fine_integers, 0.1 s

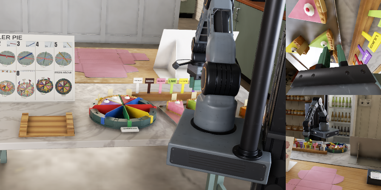R 182 -426 104, 0 0 -100, 56 -83 0, 22. Base. Camera 0 1353 721, 21 -91 -36, -96 -26 8
18246,-42578,10411,-30023,-9248,24,2241,0,0,0

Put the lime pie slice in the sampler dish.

18309,-42507,9904,-30025,-9242,28,2241,4,-2,-1
